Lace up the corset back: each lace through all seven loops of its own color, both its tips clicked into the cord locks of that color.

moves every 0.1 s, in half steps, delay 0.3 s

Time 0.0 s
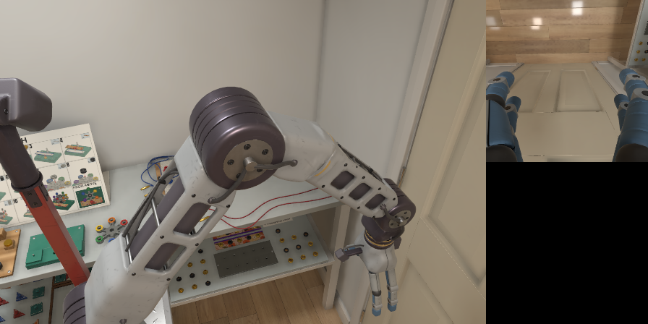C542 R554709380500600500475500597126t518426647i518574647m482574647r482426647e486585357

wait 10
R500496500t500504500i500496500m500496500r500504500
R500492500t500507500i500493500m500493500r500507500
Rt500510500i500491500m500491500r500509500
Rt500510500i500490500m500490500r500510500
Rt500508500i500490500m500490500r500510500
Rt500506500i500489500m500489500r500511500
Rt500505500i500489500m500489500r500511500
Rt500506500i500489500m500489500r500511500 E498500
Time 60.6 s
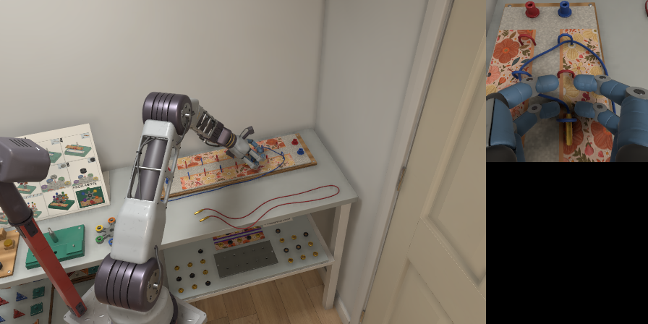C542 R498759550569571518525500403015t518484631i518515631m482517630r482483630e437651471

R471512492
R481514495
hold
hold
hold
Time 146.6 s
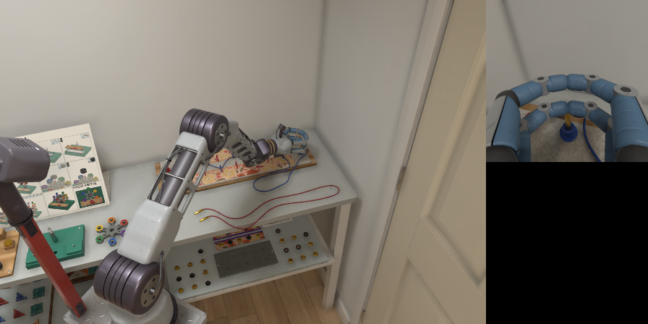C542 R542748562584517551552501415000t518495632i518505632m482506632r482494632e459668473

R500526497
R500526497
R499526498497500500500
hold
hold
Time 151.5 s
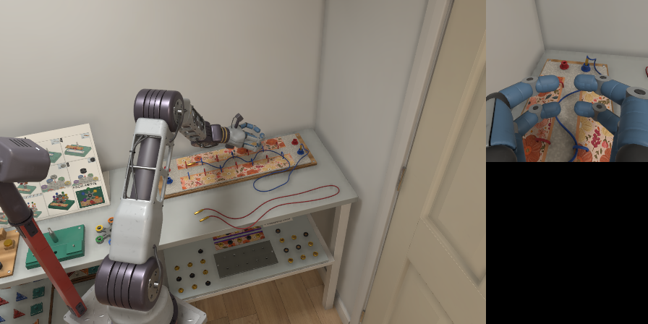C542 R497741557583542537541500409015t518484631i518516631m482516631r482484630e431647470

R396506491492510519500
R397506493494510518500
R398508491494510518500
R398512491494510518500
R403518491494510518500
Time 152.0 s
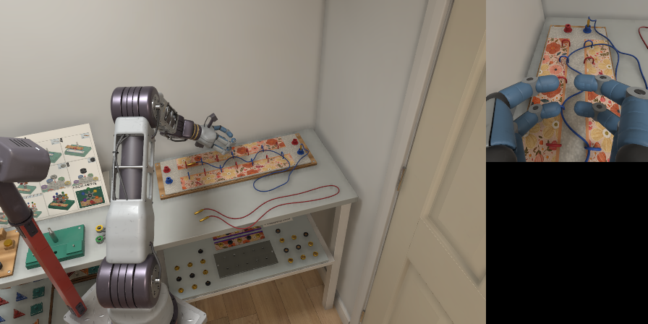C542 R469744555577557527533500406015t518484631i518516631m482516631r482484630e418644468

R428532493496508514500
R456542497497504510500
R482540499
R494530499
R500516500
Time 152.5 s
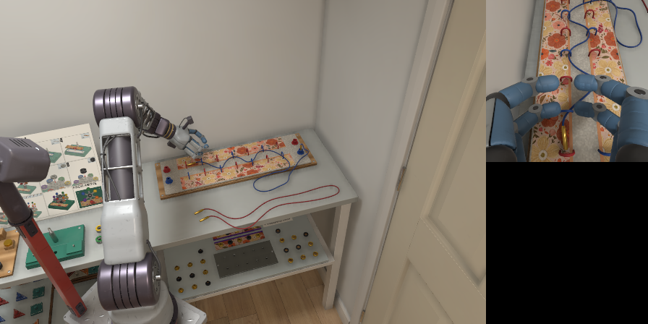C542 R444748553570569519525500403015t518484631i518516631m482516631r482484630e407644469

R500506500
hold
hold
R497516505
R493532511t500502500i500498500m500498500r500501500
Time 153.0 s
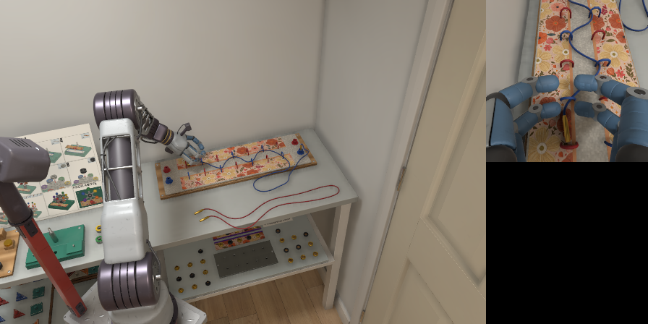C542 R442755552569571518525500403015t518484631i518516631m482516631r482484630e406648471

R495536509t500505500i500495500m500495500r500505500
R498524504i500495500m500495500
R500514500t500504500i500495500m500495500r500505500
R500506500t500503500i500495500m500495500r500505500
Rt500503500i500495500m500495500r500505500
Rt500504500i500495500m500495500r500505500
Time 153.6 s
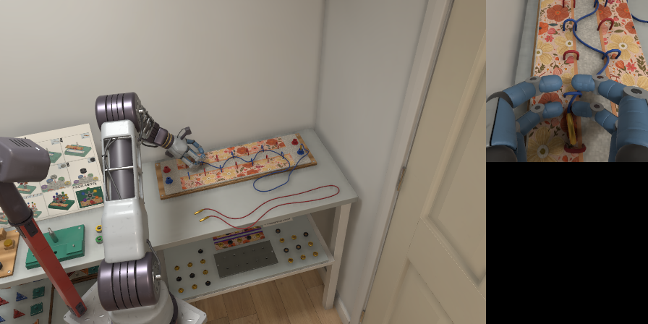C542 R441761554569571518525500403008t518488631i518512631m482512631r482488630e405652474

Rt500504500i500495500m500495500r500505500
Rt500504500i500494500m500494500r500506500
Rt500505499i500494499m500493499r500506499
Rt500506499m500498498r500501498
hold
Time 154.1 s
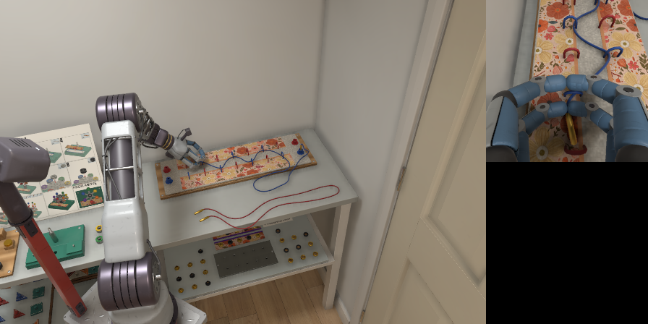C542 R441761554569571518525500403000t518493631i518506632m482508632r482492632e405652474

Rt500506494i500488492m500488492r500512492
Rt500513488i500477482m500478484r500523484
Rt500520481i500469470m500469473r500531473
R497490500t500522480i500467467m500467469r500533469
R498480494t500521481i500468469
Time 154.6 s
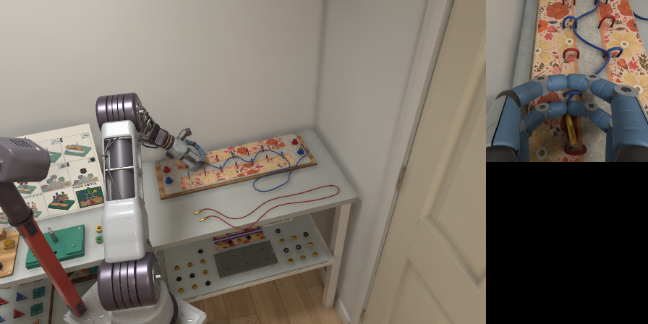C542 R441761554569571518525500403000t518495633i518506633m482507632r482492631e405652474

R506474469
R519478444
R522486434
R520498438
R517504441
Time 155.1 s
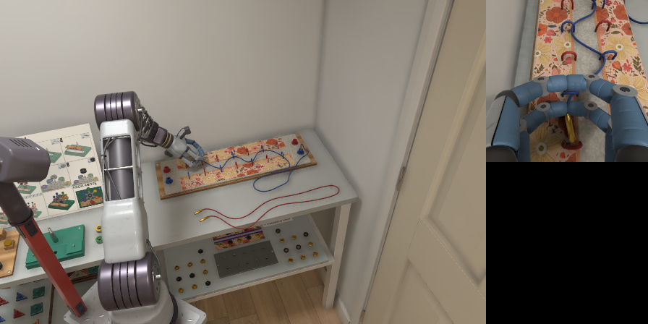C542 R441758552569571518525501403000t518495630i518504631m482506631r482493631e405649472

R518502437
R522500421m500467469
R522496416
R510482461
R495468522
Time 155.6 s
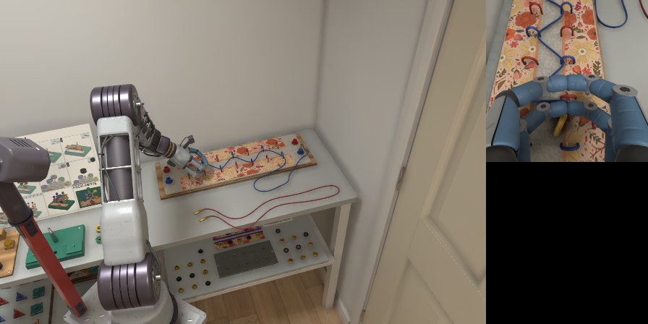C542 R445757537568571518525501403000t518495630i518504631m482506632r482493631e408640464

R485470561
R481480566
R488492546
hold
hold
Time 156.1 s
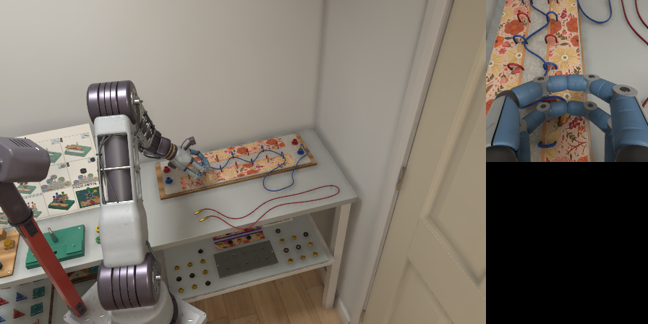C542 R448753529568571518525501403000t518495630i518504631m482506632r482493632e409635460

R500500500
hold
hold
hold
hold
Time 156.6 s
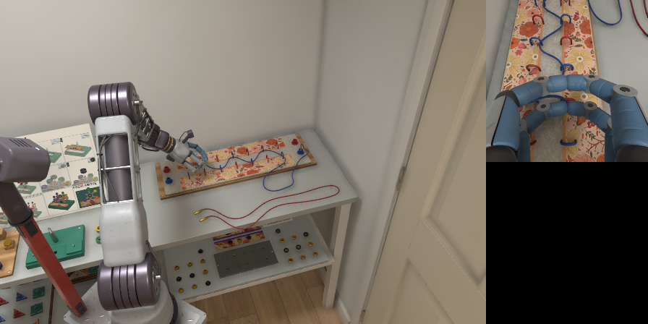C542 R446751537569571518525500403000t518495630i518504631m482506632r482493632e408637462

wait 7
R487498487
R477498477
R471500477
R474508487
R482514494
R490520497
R503518500
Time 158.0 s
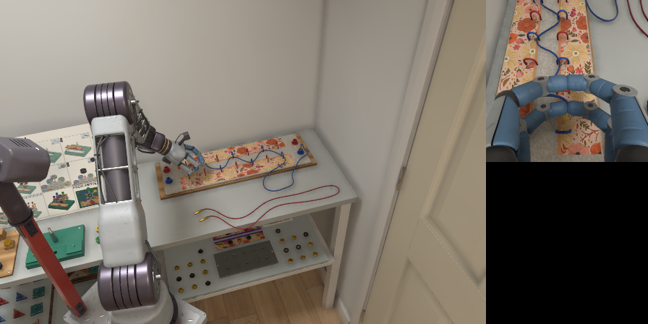C542 R442751534568571518525501403000t518495630i518504631m482506632r482493632e406636460

R512514503
R517514505
R515516506
R507520505
R497520502
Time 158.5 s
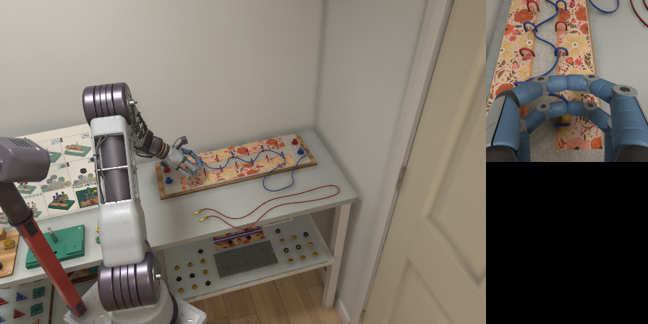C542 R440755533569571518525500403000t518495630i518504631m482506632r482493632e405638462

R484514502
R476508502t500521482i500468470r500533470
R478508502t500514488i500476480m500475479r500525479
R487510500t500500496i500495493m500493492r500507492
Rt500490500i500510499m500508498r500493498
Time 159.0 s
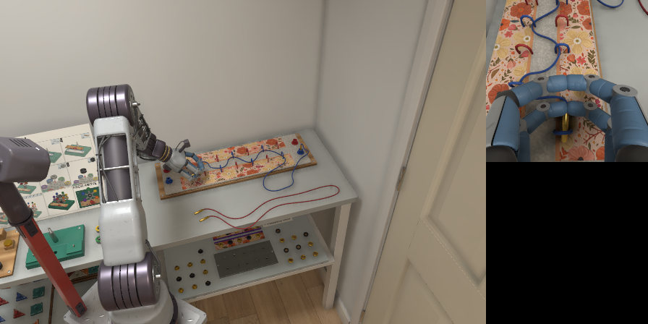C542 R441759534568571518525500403000t518495630i518504631m482506632r482493632e405641465

R498502501t500490501i500512500m500510499r500491499
Rm500511501r500490501
R500498500m500506501r500494501
R501482502t500499500m500502500r500498500
R498468504m500499500r500501500
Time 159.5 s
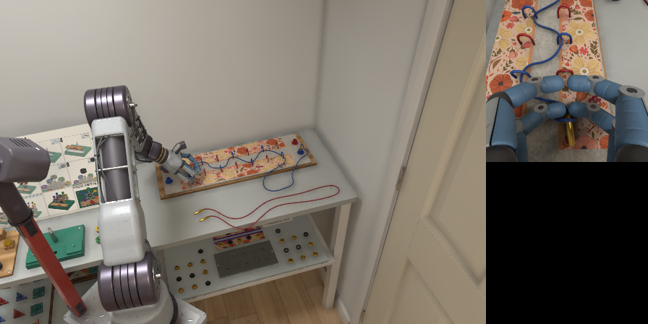C542 R438761534569571518525500403002t518490629i518508629m482509629r482491629e403642466

R488466502
R475478494
R470496491
R471510492
R482512497
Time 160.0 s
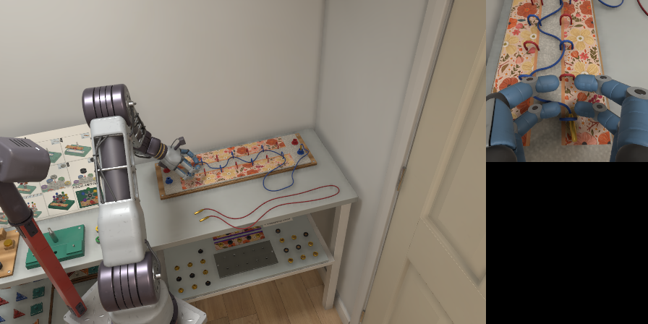C542 R437757535568571518525501403016t518484631i518516631m482516631r482484630e403639463

hold
hold
R499510493
R501520489t500502500i500498500m500498500r500501500
R501524492t500505500i500495500m500495500r500505500
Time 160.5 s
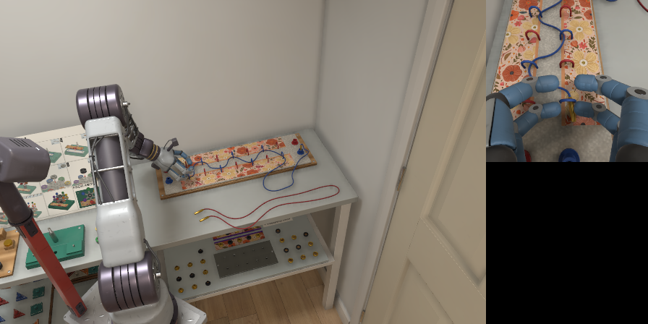C542 R431757533569571518525500403016t518484631i518516631m482516631r482484630e400639463

R500522497i500495500m500495500
R499514498t500504500i500495500m500495500r500505500
R500506500t500503500i500495500m500495500r500505500
Rt500503500i500495500m500495500r500505500
Rt500504500i500495500m500499500r500502500
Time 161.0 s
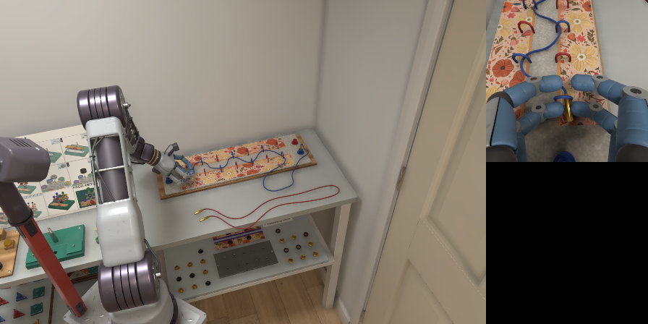C542 R431761532568571518525500403008t518488631i518512631m482512631r482488630e399641465

Rt500504500i500496500r500500499
Rt500499500i500499499m500498499r500502499
Rt500500499i500497498m500495498r500504498
Rt500501498i500497497
Rt500509493i500486490m500484490r500516490
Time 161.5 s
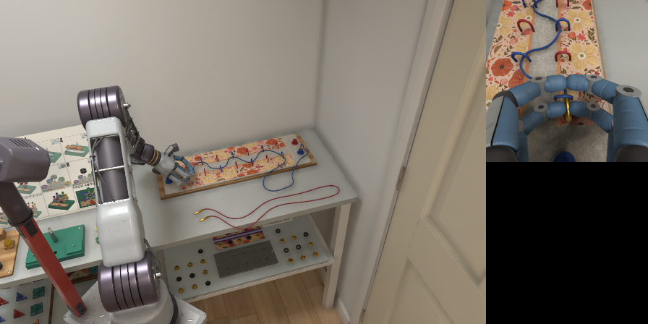C542 R431762532568571518525500403000t518493631i518507632m482509631r482490631e399641465

R500500500t500512491i500482487m500480486r500520486
R497492500t500507496i500489493m500485491r500515491
R493484498t500502499i500496498m500491495r500509496
R482486497t500498501i500501500m500496498r500505498
R469496497
R465502497t500499500
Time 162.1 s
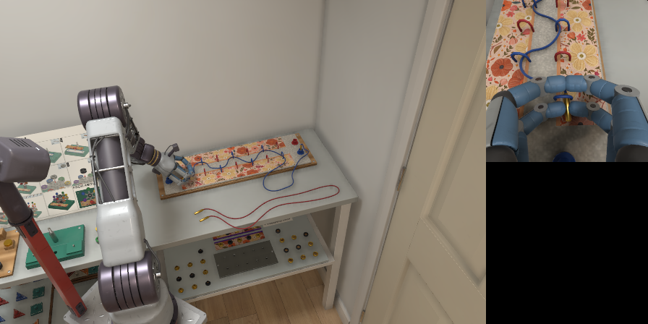C542 R431761532568571518525500403000t518494629i518504629m482509631r482490631e399641465

R469504497
R480506498t500498500i500502500m500499498r500502498
R494508499t500495500i500507501m500504499r500497498
R501508502t500493500i500510501m500507499r500494499
Ri500509501m500507500
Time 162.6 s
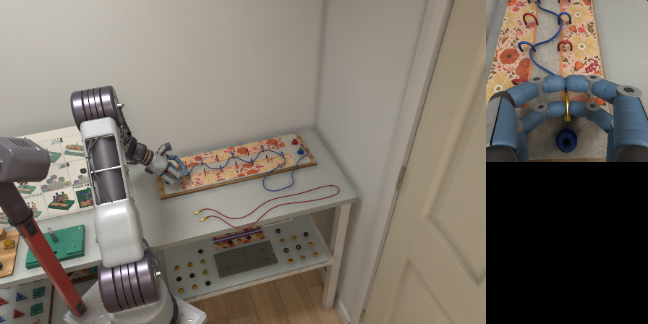C542 R425760531568571518525500403000t518491630i518506629m482509631r482490632e395641463

Rt500497501
Ri500502500
R508496501
R517492505
R530492509
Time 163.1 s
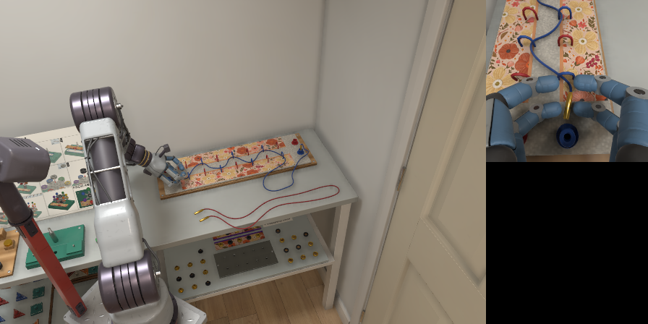C542 R424761531568571518525500403016t518484630i518516631m482516630r482485630e395642464

R537496511
R527500509
R511500504
hold
hold
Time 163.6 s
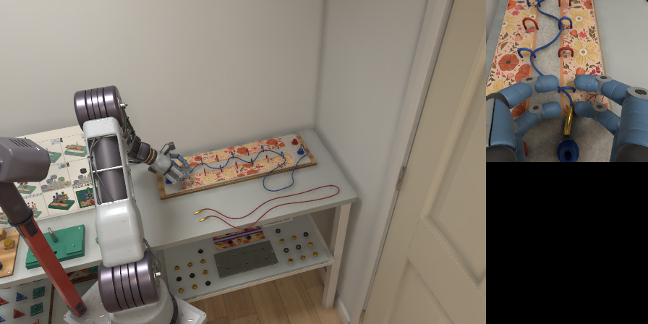C542 R429760532568571518525500403016t518484631i518516630m482516630r482484631e398641464

R501506494t500505499i500497500m500497500r500503500
R503512488t500506499i500495500m500495500r500505500
R503512490t500505500r500505500
Rt500503500i500495500m500495500r500505500
Rt500503500i500495500m500495500r500505500
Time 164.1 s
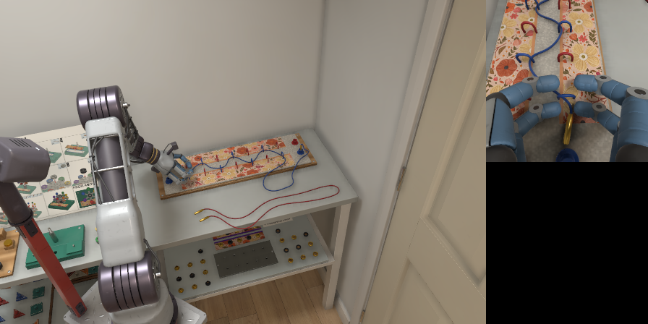C542 R431761532568571518525500403012t518486631i518515630m482515630r482486631e399641465

Rt500503500i500495500m500495500r500505500
Rt500503500i500495500m500495500r500505500
Rt500504500i500495500m500495500r500504500
Rt500504500i500495500m500495500r500505500
Rt500505500i500494500m500494499r500506499
